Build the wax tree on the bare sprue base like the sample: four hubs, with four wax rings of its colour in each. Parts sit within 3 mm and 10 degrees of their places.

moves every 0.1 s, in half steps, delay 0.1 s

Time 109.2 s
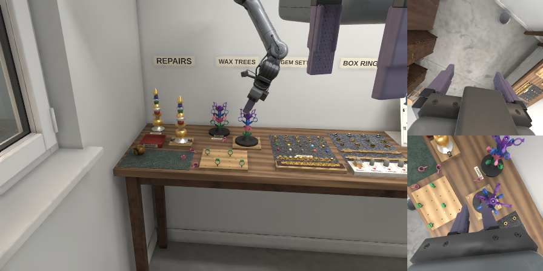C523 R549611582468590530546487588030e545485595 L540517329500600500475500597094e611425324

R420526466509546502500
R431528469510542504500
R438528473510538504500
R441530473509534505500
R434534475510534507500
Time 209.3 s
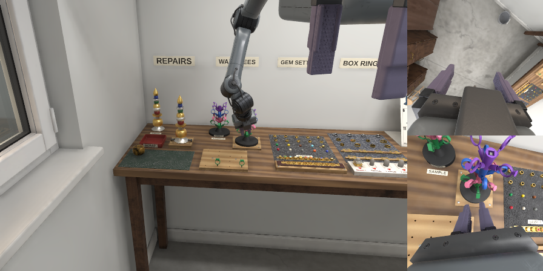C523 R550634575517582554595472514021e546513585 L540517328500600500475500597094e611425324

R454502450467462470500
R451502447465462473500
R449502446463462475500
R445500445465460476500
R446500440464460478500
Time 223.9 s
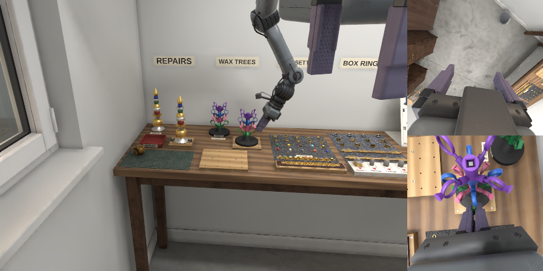C523 R568638595454588509502491600009e565512586 L541517328500600500475500597094e611425324

hold
hold
hold
R499502499501502501500
R496506499502504504500
R494506497
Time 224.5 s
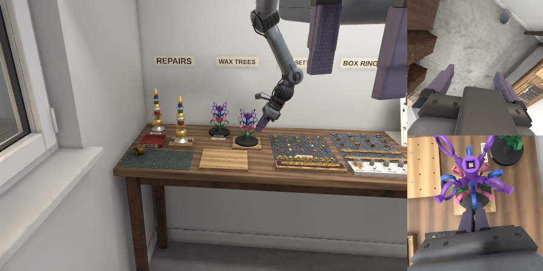C523 R568639595453588510504490599009e565512586 L540517329500600500475500597094e611425324

R493506499
R490506502
R492508500
R494508500500500503500
R496508499500502508508
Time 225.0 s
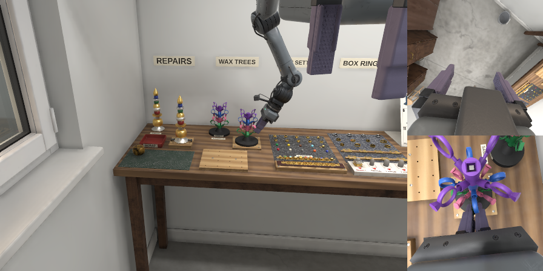C523 R565641595452587511505490599009e566513585 L540517329500600500475500597094e611425324

hold
hold
hold
hold
hold
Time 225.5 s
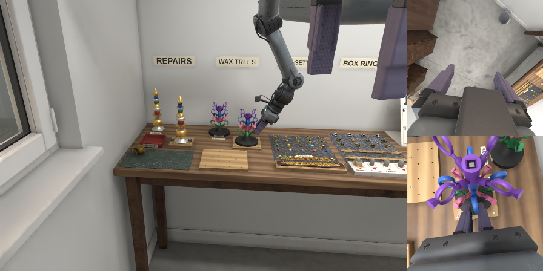C523 R565641595449585511506490599017e568516583 L540517328500600500475500597094e611425324

hold
hold
R517482499500500497500
R535460497498500493540
R547434499496500486540
R547414496495500479540
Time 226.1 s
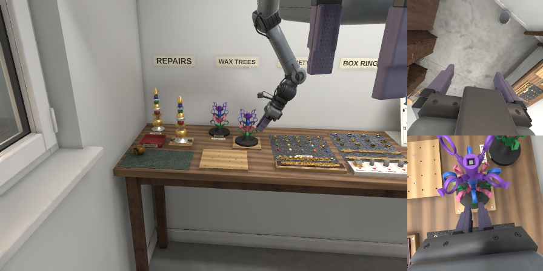C523 R570635594453588510505491599017e567512586 L541517328500600500475500597094e611425324

R541402494496500478540
R532398489496500478534
R513400477495500479500
R491402468495500479500
R478410464493500481500
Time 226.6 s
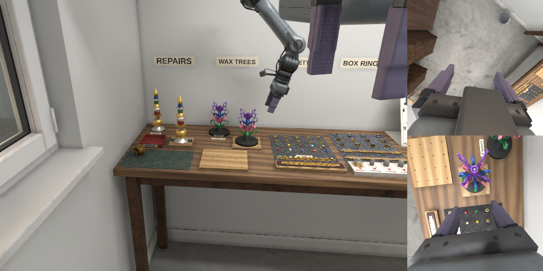C523 R578608591472596507504494600070e552488595 L541517329500600500475500597094e611425324

R474422466495498482500
R483442474495498487500
R494460483497500494500
R504480493498500496500
R501494499
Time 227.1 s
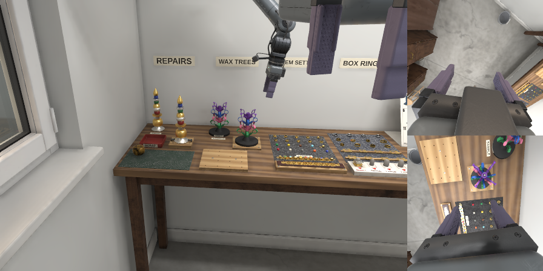C523 R574591584484599504503497600070e537469595 L541517328500600500475500597094e611425324

hold
hold
hold
hold
hold
